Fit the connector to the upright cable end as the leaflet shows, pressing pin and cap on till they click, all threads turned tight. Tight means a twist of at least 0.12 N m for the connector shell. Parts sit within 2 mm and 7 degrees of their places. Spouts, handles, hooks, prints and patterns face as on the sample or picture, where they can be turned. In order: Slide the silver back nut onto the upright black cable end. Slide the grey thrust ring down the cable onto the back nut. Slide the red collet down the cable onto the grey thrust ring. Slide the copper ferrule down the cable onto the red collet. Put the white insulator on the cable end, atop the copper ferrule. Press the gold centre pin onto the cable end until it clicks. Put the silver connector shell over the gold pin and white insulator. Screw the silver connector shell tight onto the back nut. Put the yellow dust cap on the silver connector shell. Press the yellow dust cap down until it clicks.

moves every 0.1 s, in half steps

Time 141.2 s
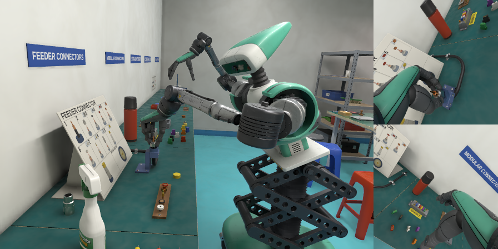C513 R494515585499600500400499493096t515488623i521606624m504606625r487607622l472604602e559520641 L475570481494600500574505433015t516471624i524442625m506439626r490458556l478458551e547529399

L500514500
L500508500
hold
hold
Lt501487497i499504499m499507497r500499500
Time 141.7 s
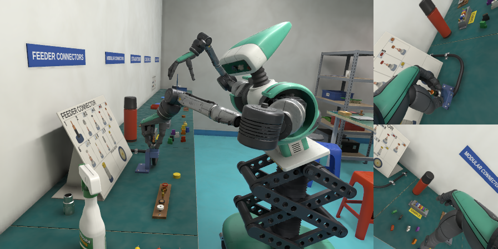C513 R494515585499600500400499493096t515488623i521606624m504606625r487607622l472604602e559520641 L475572481493600500574505433015t516471624i524442625m506439626r490458556l478458551e547530399

L500500500t500496499i500501500m500503499
L500498500t500501500i500499500m500499500r500501500
Lt500501500i500498500r500501500
L500496500t500501500i500498500m500498500
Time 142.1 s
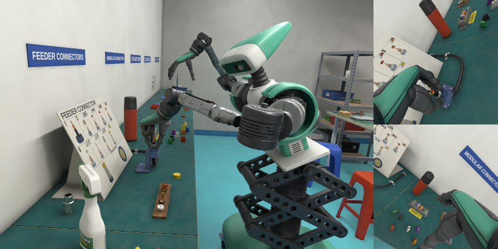C513 R493515585499600500400499493096t515488623i521606624m504606625r487607622l472604602e559520641 L475572481494600500574505433018t516473624i524441625m506438626r490458556l478458551e547530399

L500494500t500502500i500497500m500497500
L500482500t500505500i500493500m500493500r500500501l500501501
L501468498i500492500r500502503l501503503
L504446488500496500500t500502500r500501506l500501504e508478496
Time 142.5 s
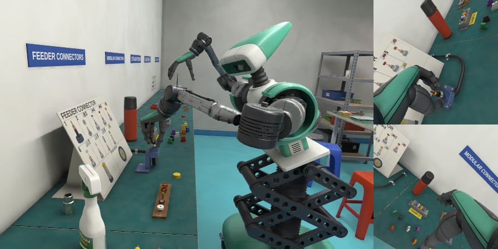C513 R493515585499600500400499493096t515488623i521606624m504606625r487607622l472604602e559520641 L475569481493600500574505433029t516477625i524434625m506432626r490459557l478459552e547529399

L508434473500492500500t500499500m500499499r500501504l501502504e516476492
L516448442501486498500r500500503l501501505e542484477
L523474410501480498500r500500502l501501504
L525494389502478497500r500500502l500500504
